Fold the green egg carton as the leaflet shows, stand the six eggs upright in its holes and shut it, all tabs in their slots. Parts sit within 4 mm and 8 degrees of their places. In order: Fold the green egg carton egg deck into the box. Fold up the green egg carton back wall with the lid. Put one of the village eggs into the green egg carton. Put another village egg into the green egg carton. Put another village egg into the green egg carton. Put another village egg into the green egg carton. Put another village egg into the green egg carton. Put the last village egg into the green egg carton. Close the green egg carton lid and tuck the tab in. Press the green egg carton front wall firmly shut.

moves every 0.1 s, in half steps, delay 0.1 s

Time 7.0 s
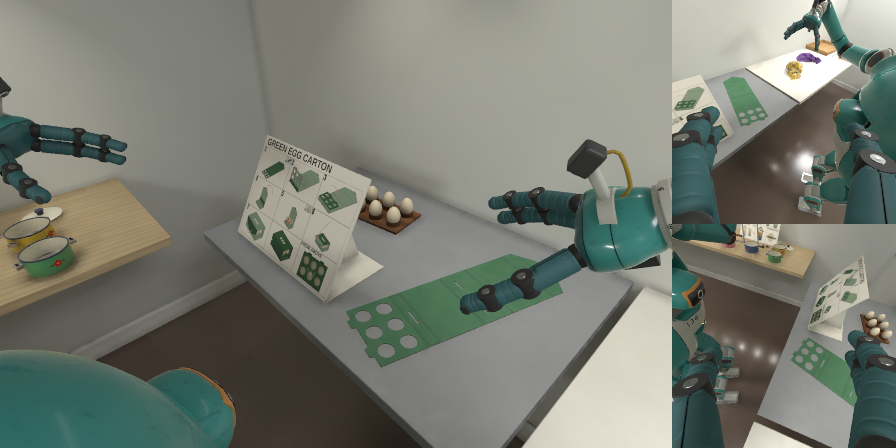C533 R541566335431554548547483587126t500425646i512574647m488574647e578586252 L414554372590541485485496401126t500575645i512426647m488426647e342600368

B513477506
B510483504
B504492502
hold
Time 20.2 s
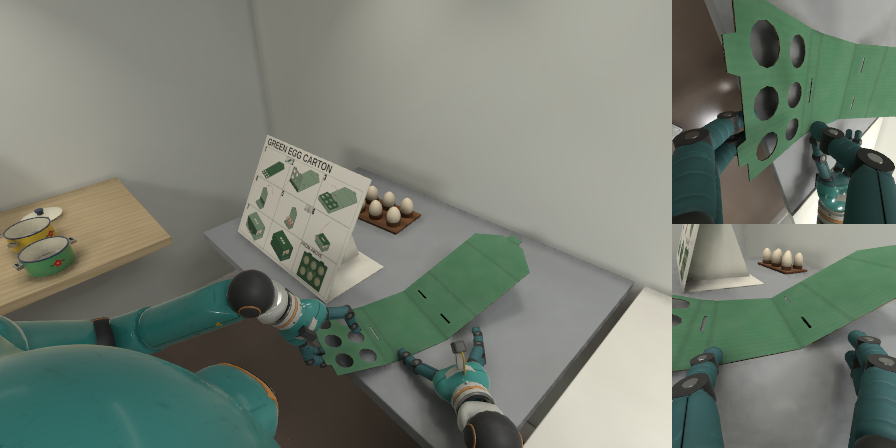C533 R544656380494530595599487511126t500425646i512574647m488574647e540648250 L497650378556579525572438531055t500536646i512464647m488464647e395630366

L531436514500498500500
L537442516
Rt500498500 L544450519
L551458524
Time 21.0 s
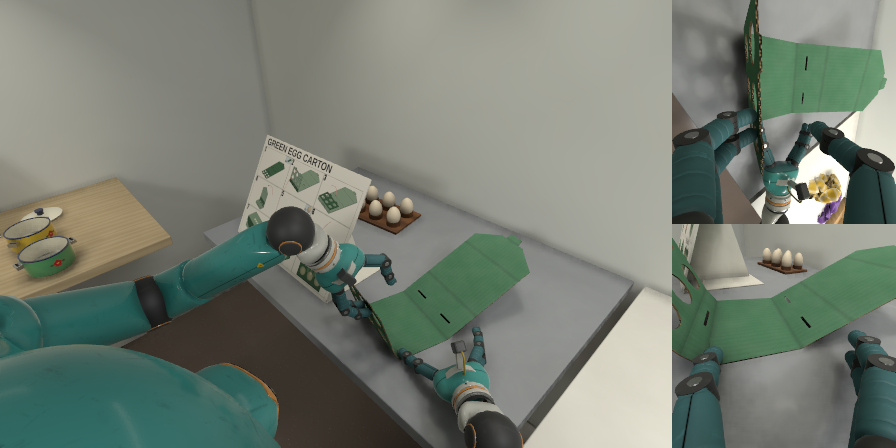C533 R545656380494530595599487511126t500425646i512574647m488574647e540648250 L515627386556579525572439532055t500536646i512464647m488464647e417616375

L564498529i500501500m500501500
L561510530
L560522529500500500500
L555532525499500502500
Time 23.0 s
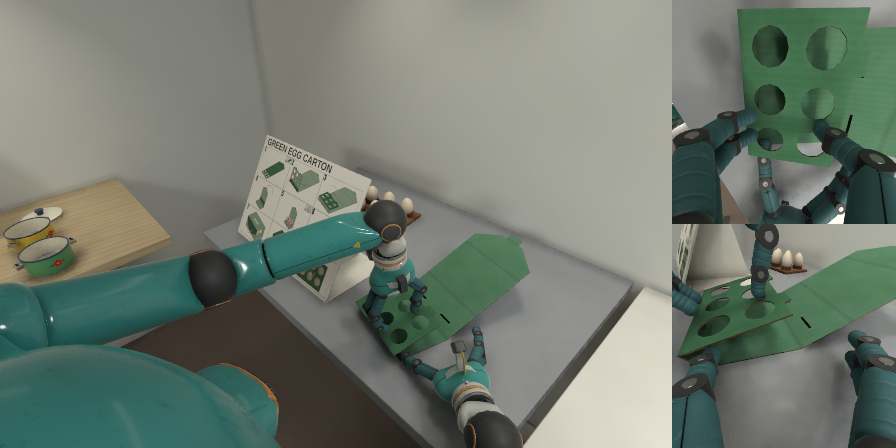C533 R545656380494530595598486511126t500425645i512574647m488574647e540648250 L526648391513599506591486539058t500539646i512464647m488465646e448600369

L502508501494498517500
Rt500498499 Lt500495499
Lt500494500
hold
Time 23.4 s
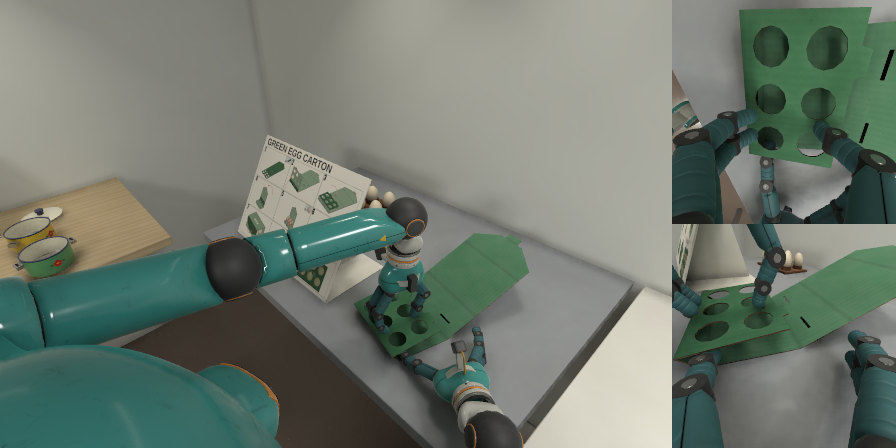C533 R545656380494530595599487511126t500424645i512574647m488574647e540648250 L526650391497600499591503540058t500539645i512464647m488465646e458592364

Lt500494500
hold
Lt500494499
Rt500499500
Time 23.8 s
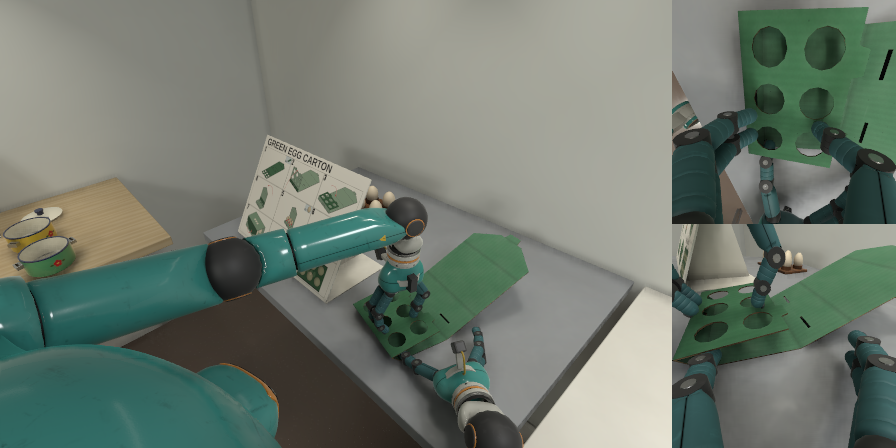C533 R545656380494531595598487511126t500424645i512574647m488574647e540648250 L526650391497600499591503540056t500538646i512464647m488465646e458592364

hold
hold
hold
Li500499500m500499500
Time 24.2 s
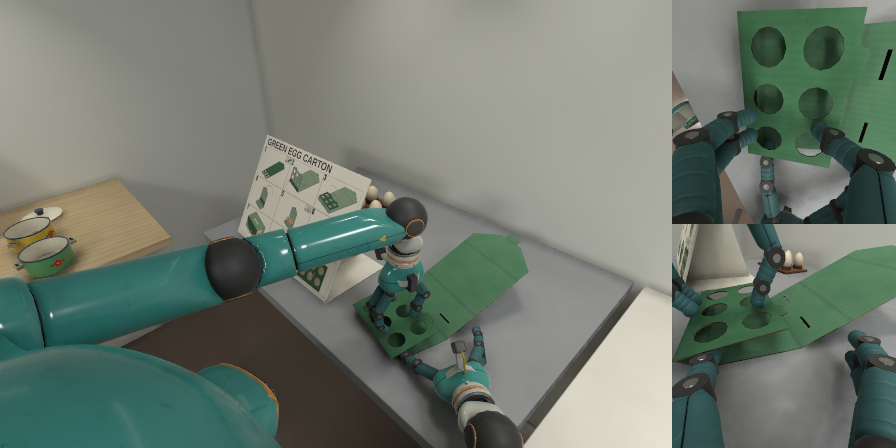C533 R545656380494531595598487511126t500425645i512574647m488574647e541648250 L526650391497600499591503540055t500537645i512464647m488465646e458592364

Lt500505500i500491500m500491500
L498502499501500498500t500509500i500489500m500489500
Rt500499499 L498504499501500496500t500511500m500490500
L499504502502502494500t500509500i500495500
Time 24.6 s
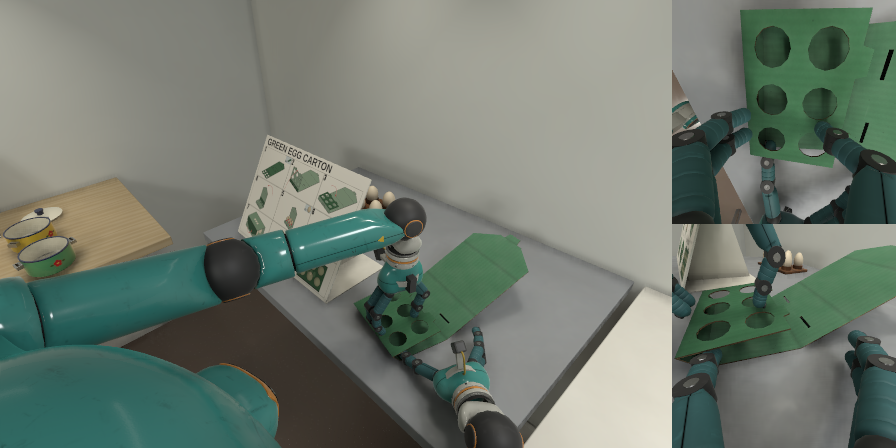C533 R544656379494531595598486511126t500425646i512574647m488574647e541648250 L525650391498600499591502541069t500543645i512456647m488457647e457593365

L499502502t500507500
L500502500501500496500t500505500
L500502500501500496500
Rt500499500 L499502502501500496500
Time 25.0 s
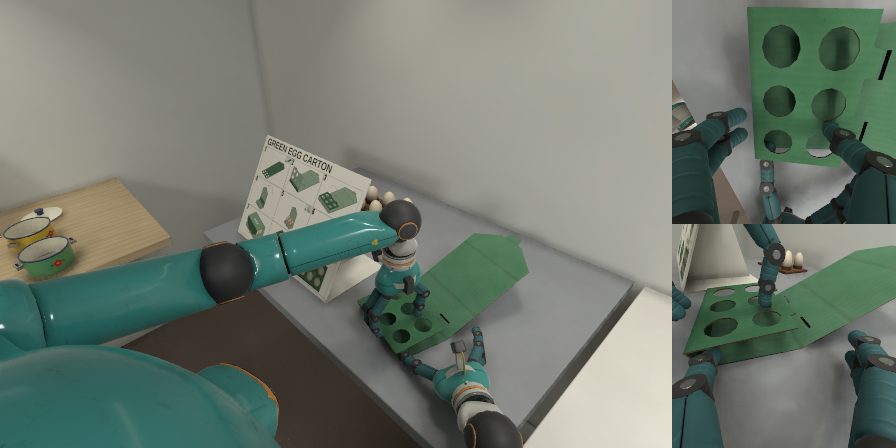C533 R544656380494531595598486511126t500425645i512574647m488574647e540648250 L525651391501600501591498540079t500550646i512454647m488453646e454595366

hold
hold
Lt500501500
Lt500500499i500505500m500505500
L501502503501500498500t500498500i500501500m500501500
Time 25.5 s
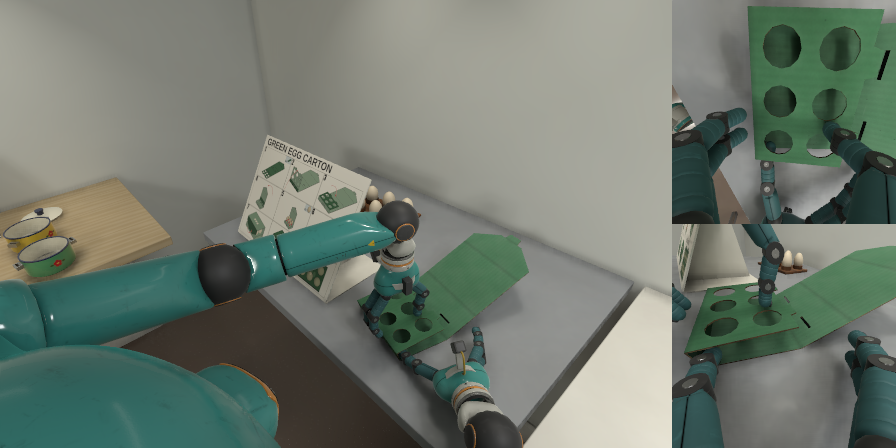C533 R544656379494530595598486511126t500425645i512574647m488574647e540648250 L525651391503600502591497540079t500550646i512454647m488453646e453597367

L503504503501500496500t500488500i500507500m500508500
L503506503501500496500t500475497i500516498m500516498
L500508500502500494500t500464492i500526496m500526496
L498508499t500468492i500523496m500522496
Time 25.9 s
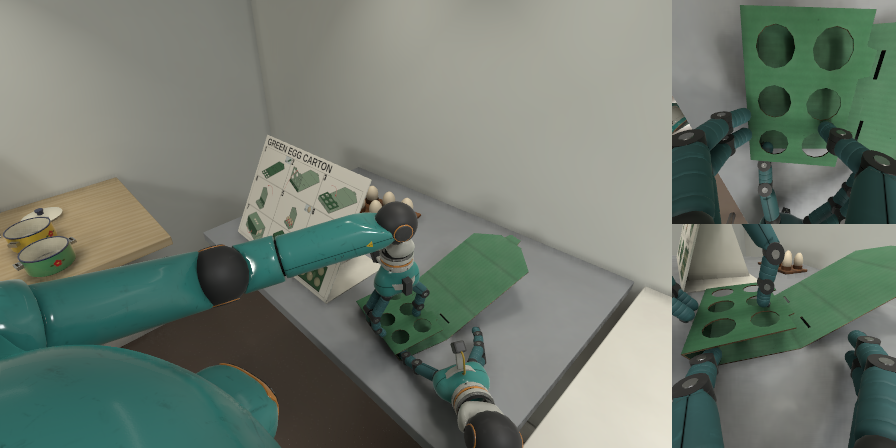C533 R544656379494531595598486511126t500425645i512574647m488574647e540648250 L526651391505600502591495540070t500545646i512458647m488458646e452598368

L496508499t500505501i500494501m500494501
L502506501t500523506m500486503
Lt500529506
Rt500501500 L504504501499502502500t500517502i500493501
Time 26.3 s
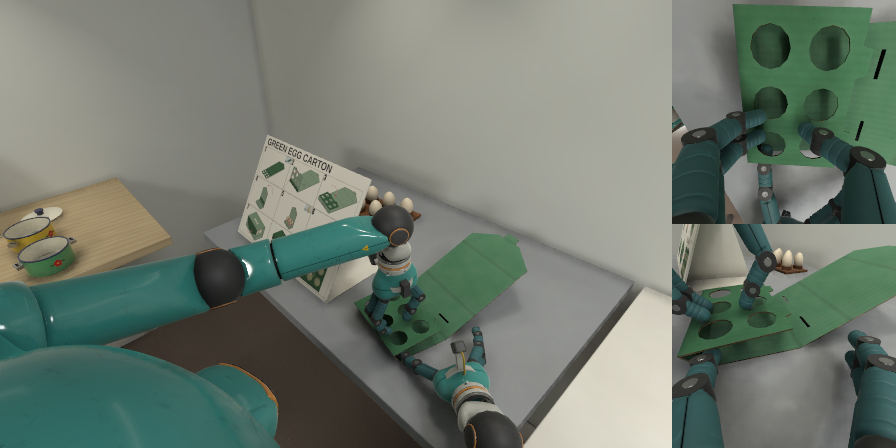C533 R544656379494531595598486511126t500424645i512574647m488574647e541648250 L525652391507600503591492541032t500523643i512474645m488473645e450599368

L506506502499502504500t500510500i500496501m500495501
L507506503499500504500t500503499i500499500m500498500
L507504505t500489499i500506500m500505500
Lt500474496i500517497m500516497
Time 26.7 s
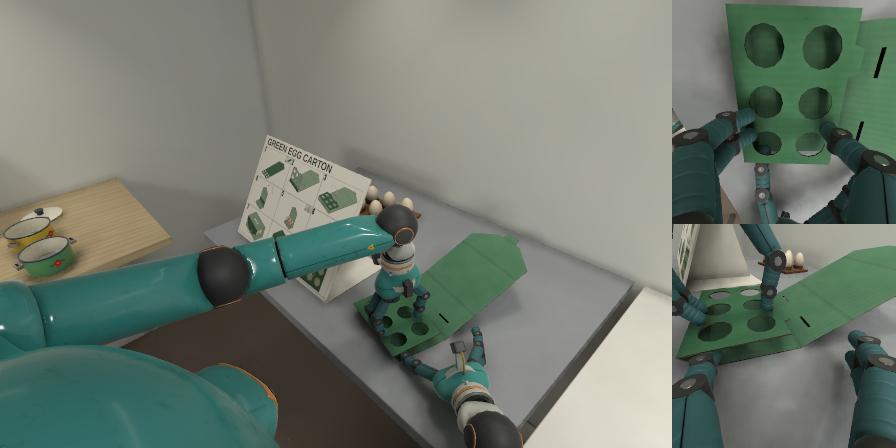C533 R544656379493531595598486511126t500425645i512574647m488574647e541648250 L526652391505600502591495540066t500546646i512463647m488463646e453597367

L504504501t500464491i500526494m500525494
Lt500502501i500496501m500496501
Lt500514503i500486502m500486503
L502502501500500500500i500483503m500479504
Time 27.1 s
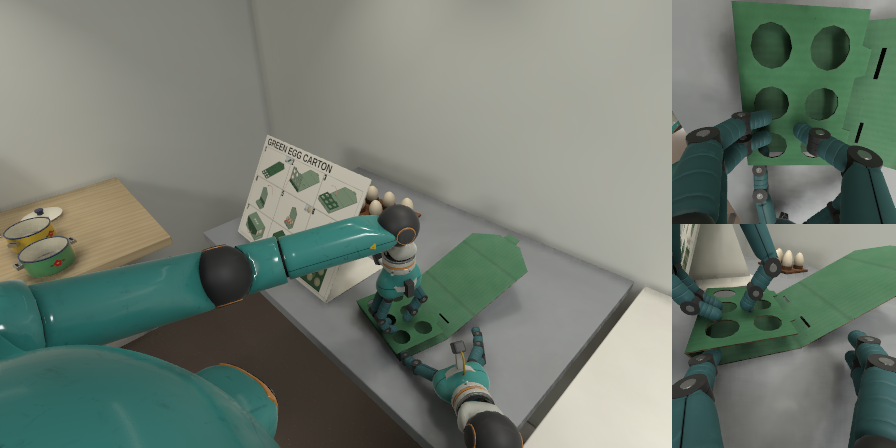C533 R544656379493531595598487511126t500425645i512574647m488574647e541648250 L527653391505600502591495540021t500518641i512480643m488480643e454597366

Li500491501m500484502
Rt500501501 Lt500503500i500495500m500488501
R502500501500500500500 L501502503i500499500
hold
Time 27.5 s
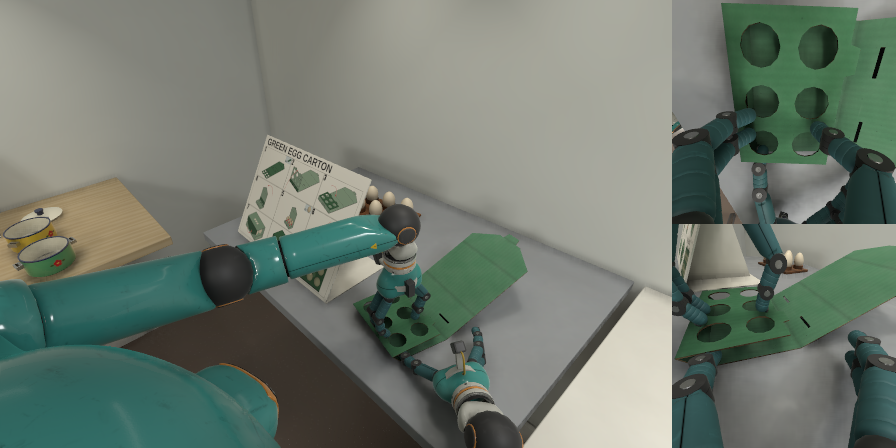C533 R544656379493531595598486511126t500425645i512574647m488574647e541648250 L527653391505600502591495540058t500537645i512463647m488462647e454596366

Lt500501500i500502500m500495500
L498502499m500496500
L498502499i500501500m500497500
Rt500502501 Lm500498500
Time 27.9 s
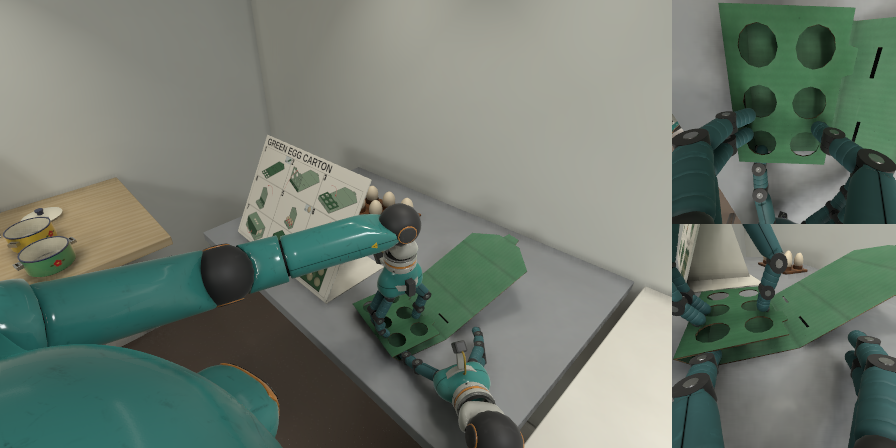C533 R545656379493530595598487511126t500424645i512574647m488574647e541648250 L527652392505600502591495540059t500537645i512463647m488459647e454596366

L500500500498500506500t500501500m500499500
L504492501493500512500m500500499
L504490500493500512500m500502500
Rt500499500 Lm500504500
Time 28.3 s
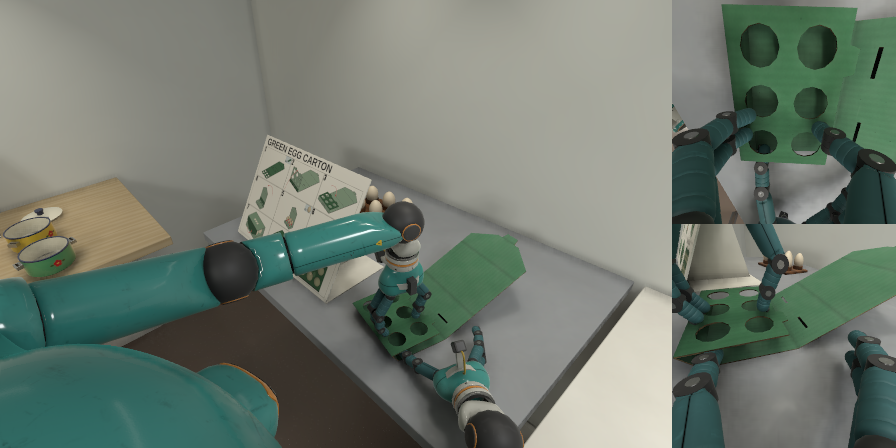C533 R544656380493530595598486511126t500426646i512574647m488574647e541648250 L527652392500600500592500540060t500538645i512463647m488459647e458592364

R498504499t500499499
Rt500499499 Lm500503500
hold
hold
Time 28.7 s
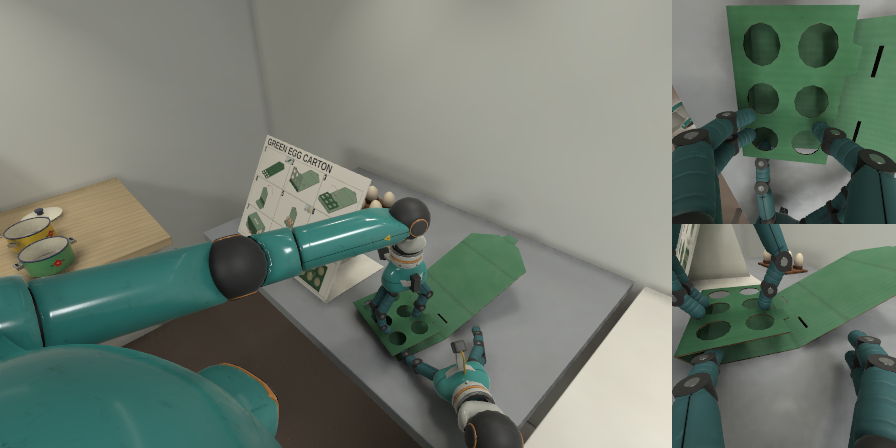C533 R544656380493530595598486511126t500426646i512574647m488574647e541648250 L528651392498600499592503540058t500538645i512463647m488462647e461590362

hold
L498504499
Rt500499500 Lt500499501
R500502500
L500502500t500499500
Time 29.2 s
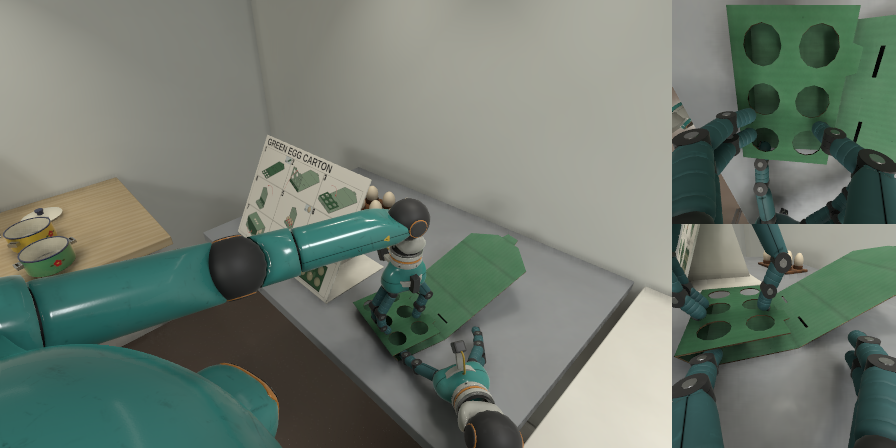C533 R544656380493530595598487511126t500425646i512574647m488574647e541648250 L527651392498600499592503540058t500538646i512463647m488463647e460590362

hold
hold
Lt500505500i500495500m500495500
Lt500510500i500492500m500491500
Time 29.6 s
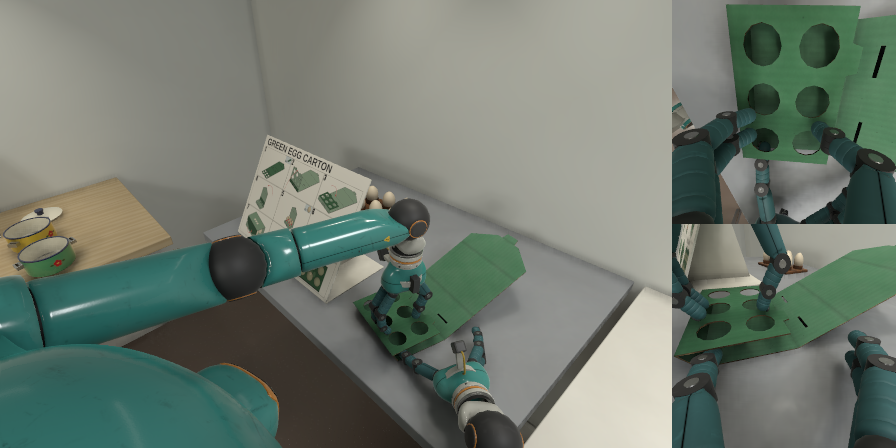C533 R544656380493531595598487511126t500425646i512574647m488574647e541648250 L527652392498600499592503540057t500538646i512463647m488463647e460590362

Lt500512500i500492500m500492500
Lt500510499
hold
hold
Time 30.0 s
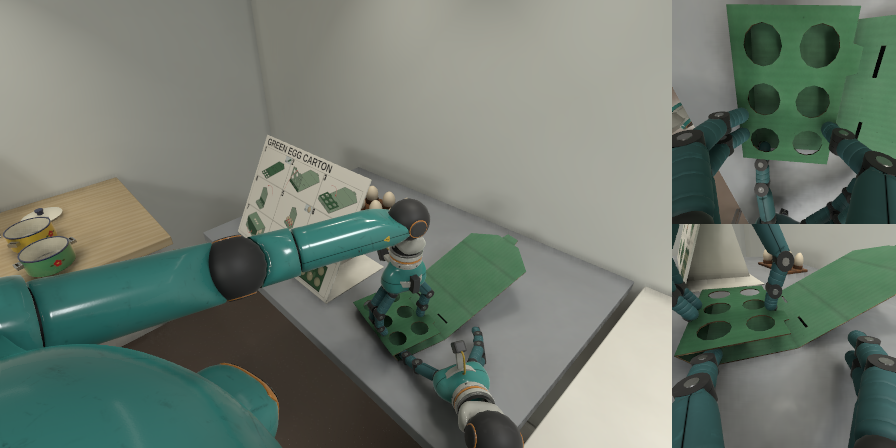C533 R544656380493531595598487511126t500425646i512574647m488574647e541648250 L527652392498600499592503540076t500548646i512456647m488456647e460590362

Lt500501500
Rt500499499 Lt500499500
Lt500498500
hold
Lt500497501
Lt500497501
L496500499502500494500t500497501
L491500495505500491500t500497500
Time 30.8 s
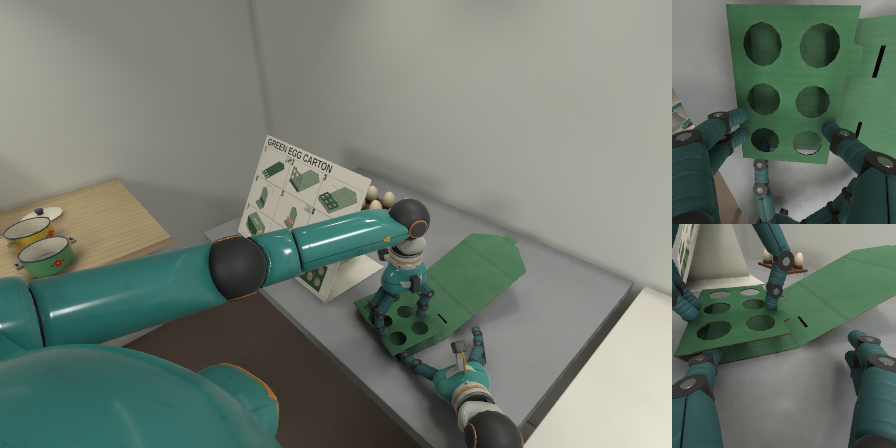C533 R544656380493531595598487511126t500425645i512574647m488574647e541648250 L527652392498600499592503540076t500548645i512455647m488455647e460590362

L487500495506500490500
L489498496504500489500
Rt500500501 Lt500499500
hold
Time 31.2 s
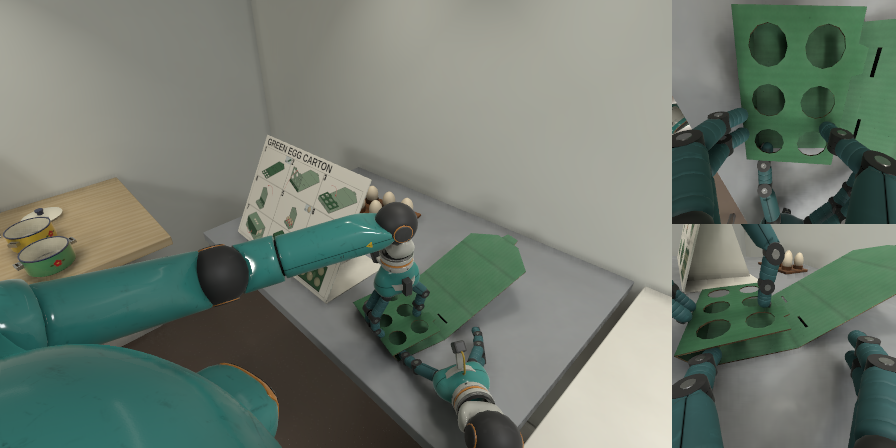C533 R544656380493531595598487511126t500425645i512574647m488574647e541648250 L525651391506600503591494540074t500546646i512455647m488455647e451598368

hold
Lt500501500i500499500m500499500
Rt500500499 L499502497t500504500i500497500m500497500
L497506497501500498500
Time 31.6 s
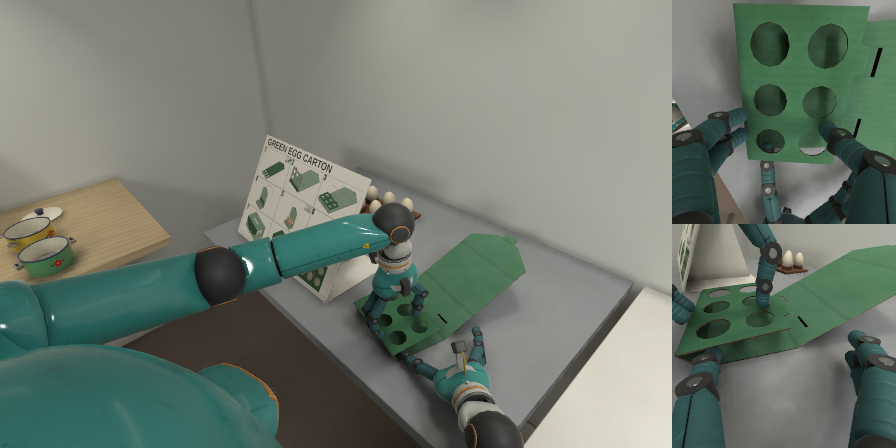C533 R544656379493531595598487511126t500425646i512574647m488574647e541648250 L525651391506600503591493540074t500545646i512455647m488455647e450599369

L496508499502500494500t500504500
L496508500502500494500t500503500
L501506503m500499500
L506506502
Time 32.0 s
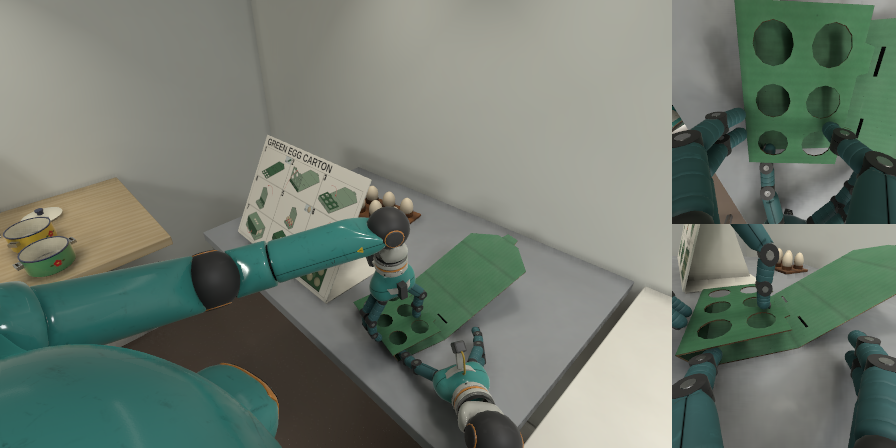C533 R544656380493531595598487511126t500425645i512574647m488574647e541648250 L525652390509600504591490540080t500549646i512453647m488453647e447601369

L507504503499500502500
L507502503
hold
L502502501500500500500
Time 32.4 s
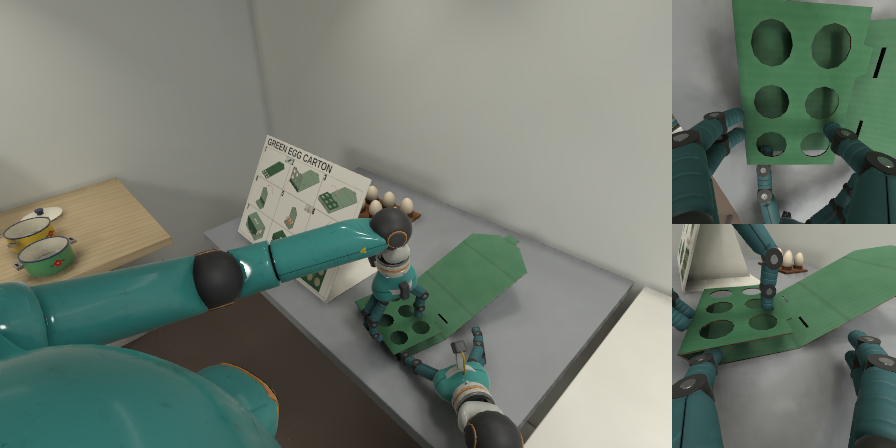C533 R544656380493531595598487511126t500425645i512574647m488574647e541648250 L526653391509600504591491540082t500550646i512451647m488451647e449600369

Lt500499500m500501500
Rt500499500
L500500500499500502500
L500496500497500507500m500502500
L498492499496500511500
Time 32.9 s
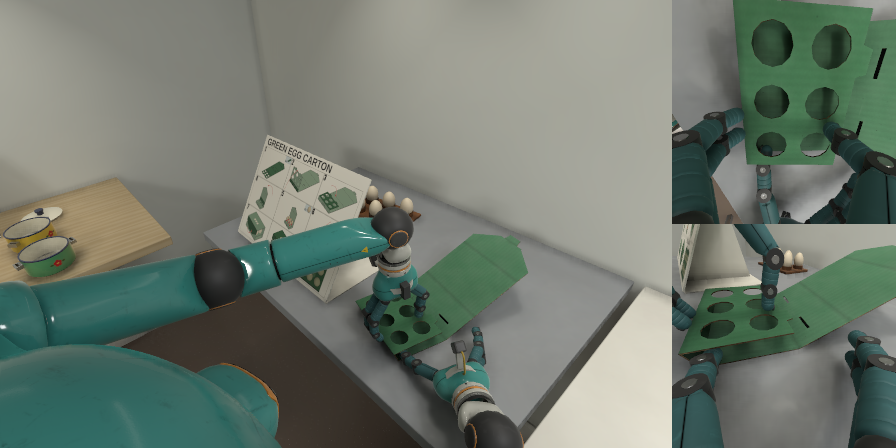C533 R544656379493531595598487511126t500425645i512574647m488574647e541648250 L526653391508600504591491540082t500550646i512451647m488451647e450600368

L500492500497500507500t500499500m500501500
L503498503
L504506501502500494500m500499500
L500510500504500491500
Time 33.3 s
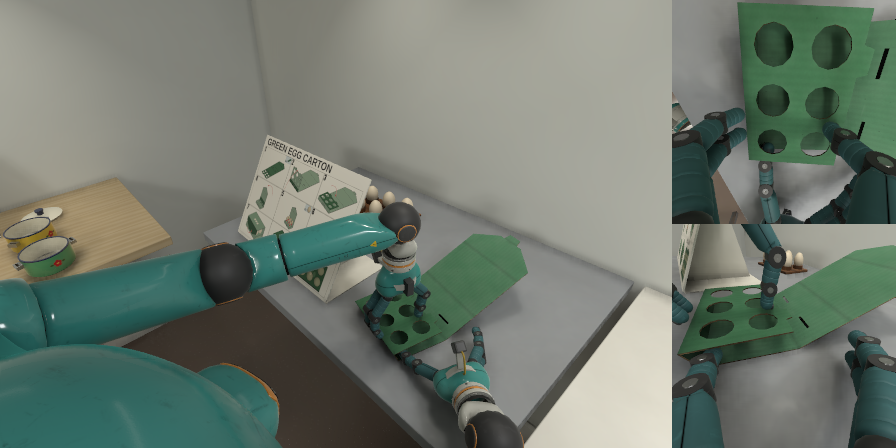C533 R544656379493531595599487511126t500425646i512574647m488574647e541648250 L526652391502600501592497540081t500549646i512452647m488452647e454596367

Rt500499500 L499508502
L503504503
L507504503
L507504503m500501500
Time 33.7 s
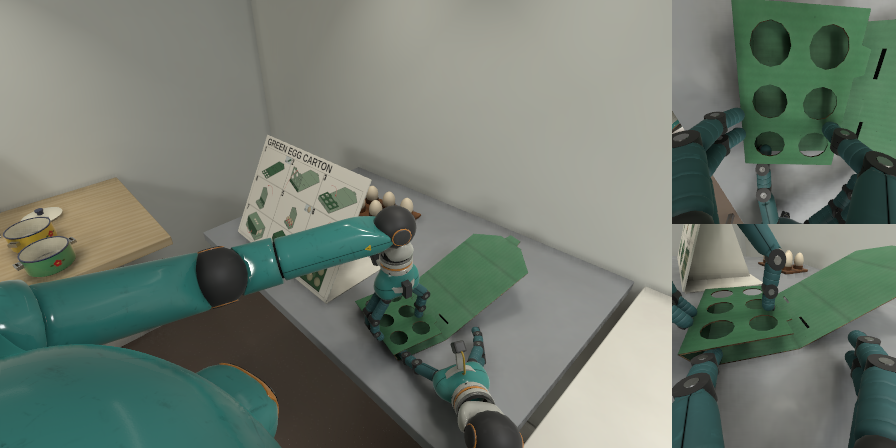C533 R544656379493531595598487511126t500425646i512574647m488574647e541648250 L526653391506600503591493540081t500549645i512451647m488451646e451598368

L506504502
hold
Rt500498499 Li500503500m500503501
hold
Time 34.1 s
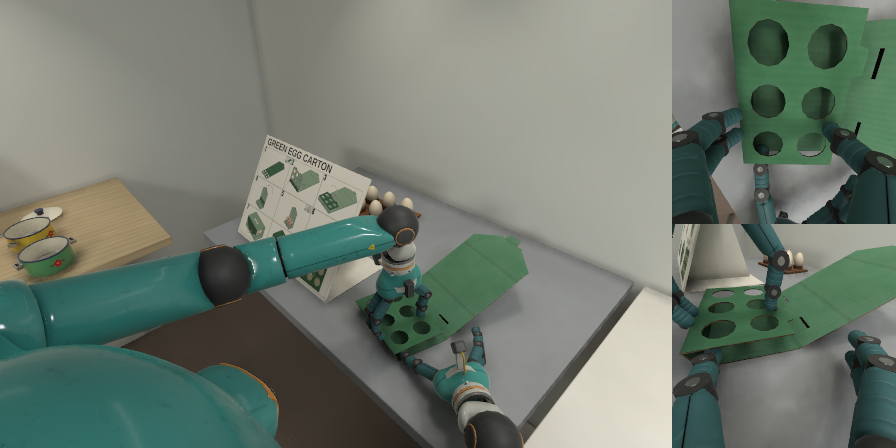C533 R544656379493531595598487511126t500425646i512574647m488574647e541648250 L527653391506600503591494540082t500549645i512450646m488450646e453597367

Lt500496500i500505500m500506501
L502506501t500489500i500513500m500501500
L502508501501500496500
Rt500499499 L502508501502500494500
L502508501t500502500i500503500m500505500
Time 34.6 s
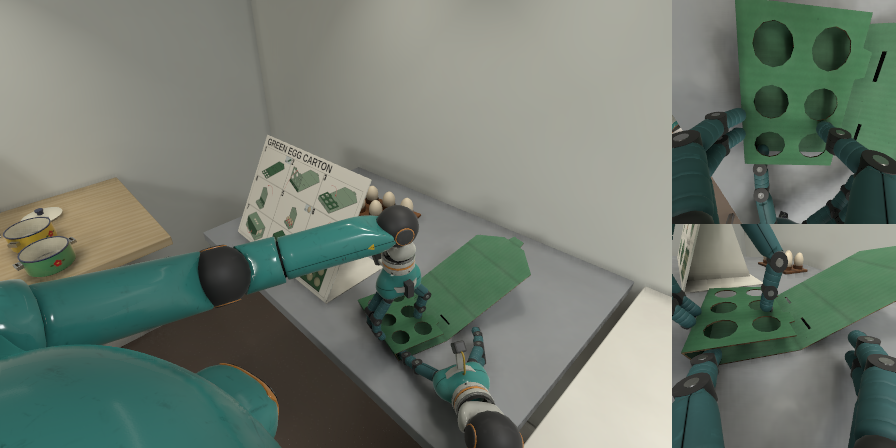C533 R544656379493531595599487511126t500425646i512574647m488574647e541648250 L527653391506600503591493540071t500541646i512455646m488451646e452598367

Rt500499499 L502508501501500496500i500501501
L500506500
Lt500496499i500507500m500508500
L500500500501500498500m500508500
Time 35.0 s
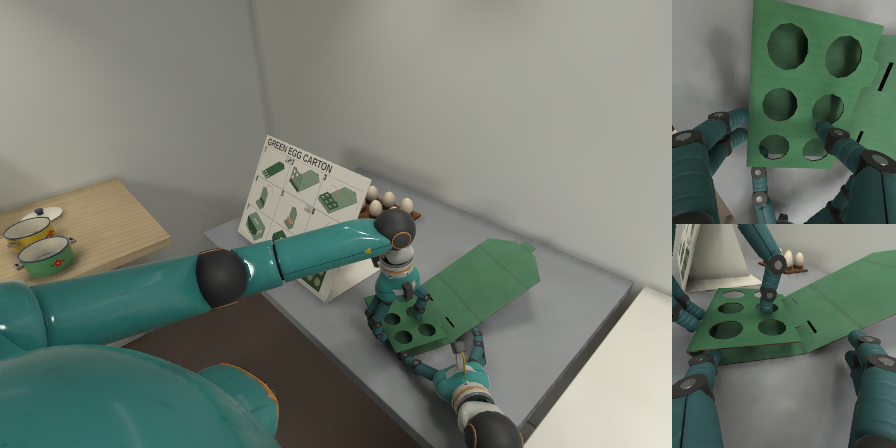C533 R544656379493531595599487511126t500425645i512574647m488574647e541648250 L527654391508600504591491540070t500543646i512456646m488454646e451599368

L500500500t500494500i500508500m500508500
Lt500493500i500508500m500509500
Lt500492499i500508499m500510499
Lt500491499i500509499m500511499
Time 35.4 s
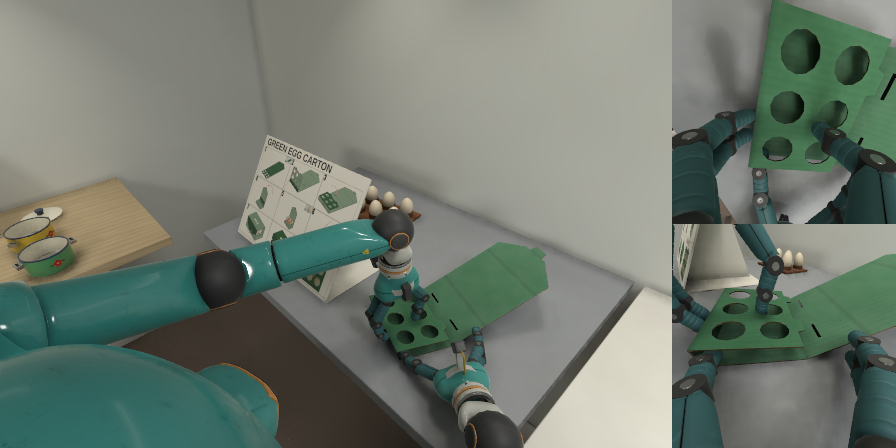C533 R544656380493531595598487511126t500425645i512574647m488574647e541648250 L527654391509599504591490540060t500538645i512463646m488459646e450600368

Lt500491499i500509499m500511499
Lt500491499i500509499m500512499
Lt500493499i500508499m500511499
Rt500497499
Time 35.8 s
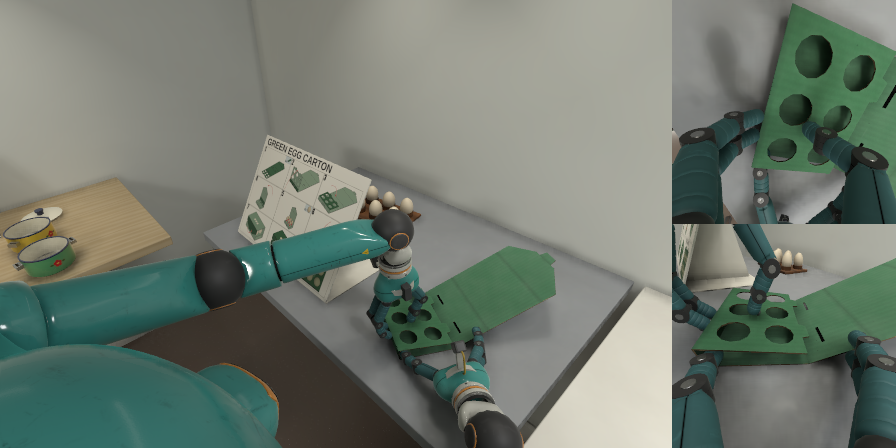C533 R545656380494530595599487511126t500426646i512574647m488574647e540648250 L527654391509599504591490540039t500526644i512472646m488468646e450600368

Rt500496499 Lt500499500i500504500m500507499
Rt500495498 Lt500501501i500502500
Rt500494498 L503494499500506500500t500502501i500500501m500504499
L503486497499514504500t500507502i500495501m500499500
